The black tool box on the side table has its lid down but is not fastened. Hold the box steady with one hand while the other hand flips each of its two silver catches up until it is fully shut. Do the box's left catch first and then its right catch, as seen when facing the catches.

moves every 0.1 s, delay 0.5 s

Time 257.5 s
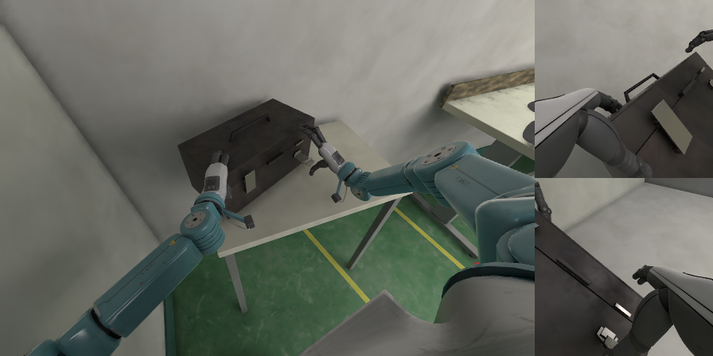C546 R527621403431537562474407526096t516464606i521630607m504630608e578573326 L469615362503574567513567426096t516505625i522388622m504384623e428594252

R478481514489494484500e498473507 Li500511503
R478486515489495484500e489477509 Li500512504
R479490516489495484500e479479512 Li500514504
R481494514489495484500e473481513 Li499516505
R484499510489495484500e470483512 Li499518506m500512503
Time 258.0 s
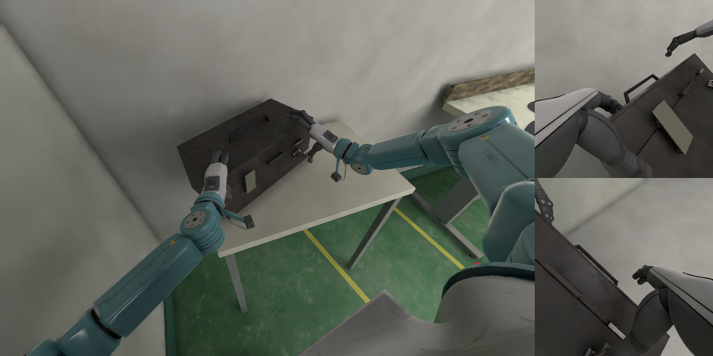C546 R520611408439562549449422536096t515464606i521630607m504630608e585554330 L469614363503574568513567427096t516504625i521390622m504386623e428594253

R488504506488495484500e467486511 Lt499497500i499511504m500508502
R491507504489495485500e466491509 Li500508502m500507501
R495506502493497490500 Lt499499500i500502501m500506501
Ri500499501 Lt500496501i500508503m500510502
R500502499499500499500
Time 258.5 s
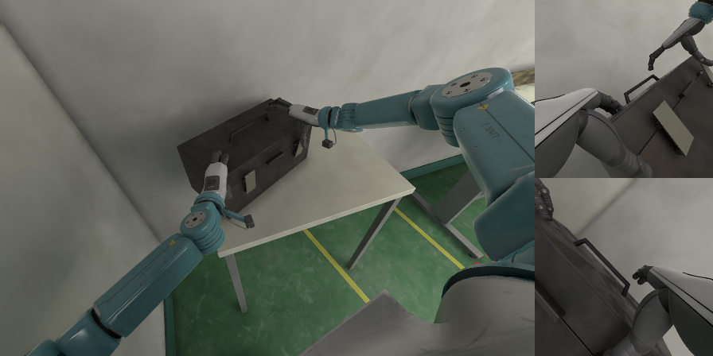C546 R510607414458586529425449542096t515464606i521630607m504630608e574543336 L469614363503573568513567427096t516505625i521392623m504387624e428594253

Ri501497503
Ri501497502 Lt499498500
Rt500501502i501495505m500499501
Rt500507507i501489510m500494505
Rt501515512i501483515m500490510
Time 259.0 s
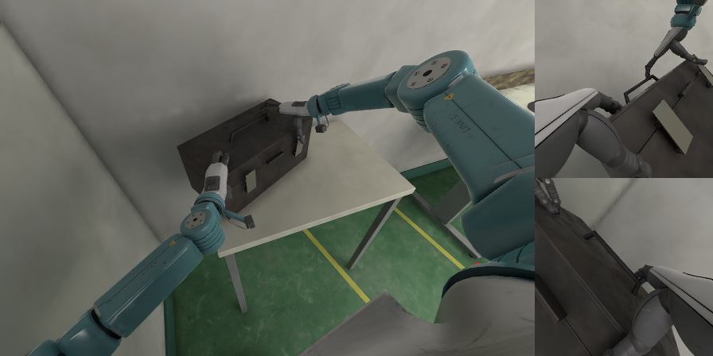C546 R508609414470594518417465543096t515464606i520632605m504630608e564541338 L469614363503574568513567427096t516502625i522391623m504386624e428594253

Rt499519513i501476517m500481514
Rt500519511i501475516
Ri500477513m500488507
Rt502520509i500476513m500487506
Rt501523510i501473514m500484506 Li499509503
Rt502516507i500481510m500488504
Rt500514507i500485509m500490503 Lt498498500m501511502
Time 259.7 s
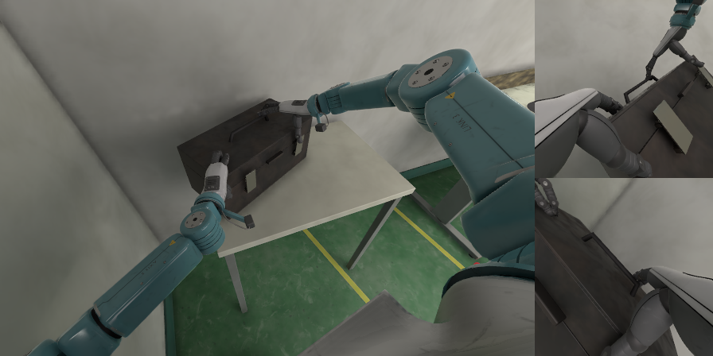C546 R507607415468593519418463543096t515471615i521629611m504621618e564540338 L469614363503574568513567427096t516502625i522391623m504386624e428594253

Rt499507503i500493504m500497499
Rt500500498i500497500m500508493
Rt500494493i500503495m500509491
Rt500493492i500497499m500509490
Ri501500498 Li500510503
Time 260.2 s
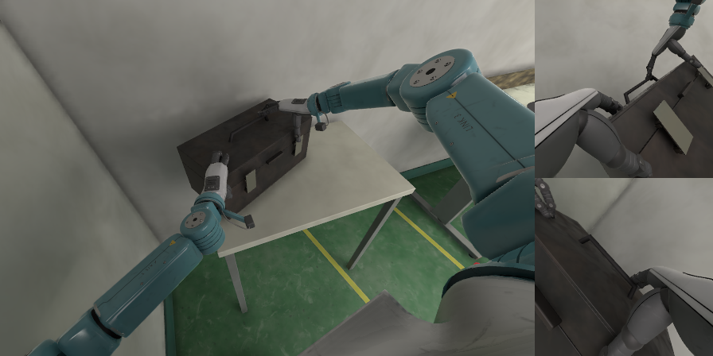C546 R507607415467592520418462543096t516471616i521627613m504618622e565540338 L469614363504573568513567427096t516502625i521391623m504387624e428594253

Ri501497500m500503495
hold
R501501500t499499499i501495502 Lt498498501i499508503m500508502
R499495502i501495503 L500505498t499499500i500503501m500503501
R497488504e500496499 L500502498t500501500i500499500m500500501
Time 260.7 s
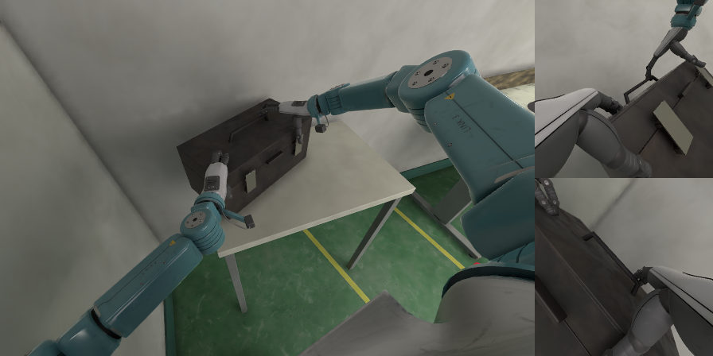C546 R508609414469593518417464543096t516465608i520632606m504628611e564541338 L469614363503573568513567427096t516502625i521391623m504387624e428594252

R500476504i501496503e507492499 L500496499m500501500
R507467503i500500501e513484497 L500490499t500503500i500498499
R517463504i500502500e518485495 L500480498t500503500i500497499
R527466506e518490495 L501472496t500507499i500499500m500503501
R535472508e518498495 L504467490t500506498i500501500m500504501
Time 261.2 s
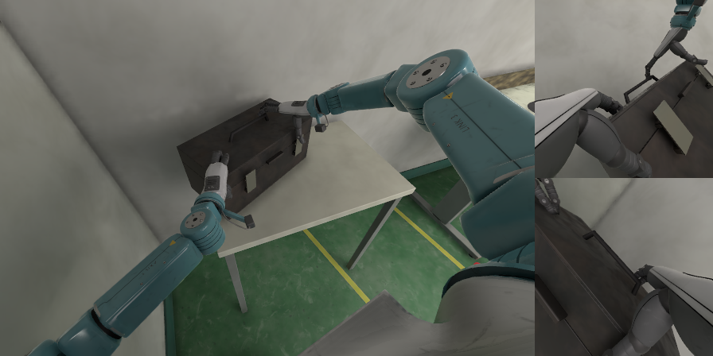C546 R507608415470594518417465543096t515464606i521629606m504630608e564540338 L469614362503574567513567426096t516502625i522391623m504386624e428594252

R538480508e516505495 L506466483i499504501m500505501
R533488506e511507497 L508469477
R524494504 L509474474t499501500i500499500m500502501
R512497503 L508481478
L505489484m500501500
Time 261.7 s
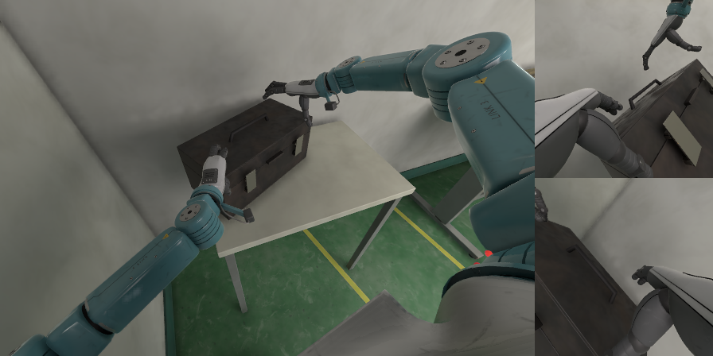C546 R516591417470594518417465543096t515463606i522630607m504630608e572534336 L469605361503575566513565426096t516509624i522390622m504389624e424591254

R500500500 L503495492m500501500
L501499497
hold
hold
hold
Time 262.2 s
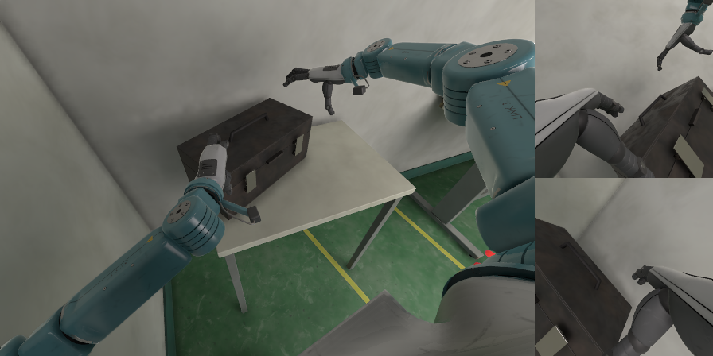C546 R528586420470594518417465543096t515463606i522630607m504630608e575536335 L473591349503575566513566426096t515512623i521394624m504393625e421592253

hold
hold
hold
hold
hold
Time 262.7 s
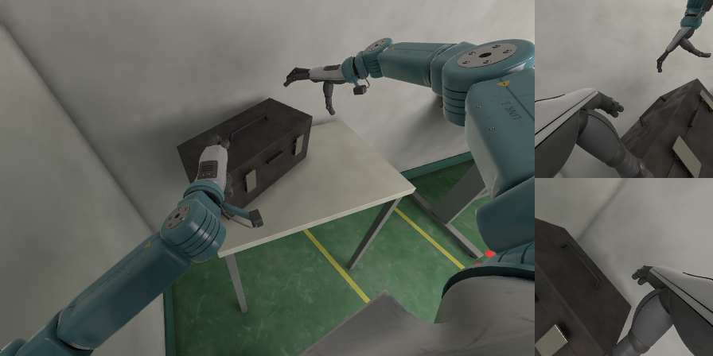C546 R528586420470594518417465543096t515463606i522630607m504630608e575536335 L474590348503575566513565425096t515512623i521394624m504394625e421592252

hold
hold
hold
hold
hold
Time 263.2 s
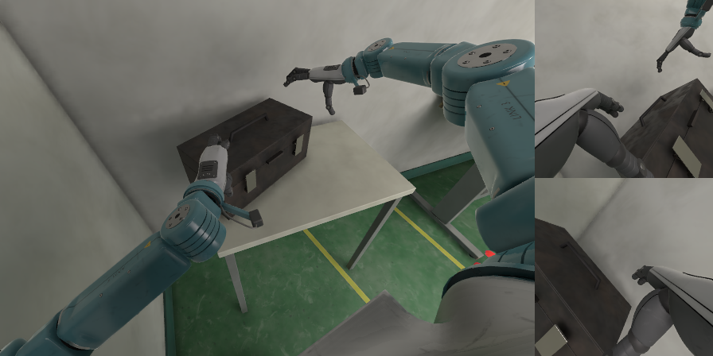C546 R528586420470594518417465543096t515463606i522630607m504630608e575536335 L474590348503575566513565425096t515512623i521394624m504394625e421592252

done
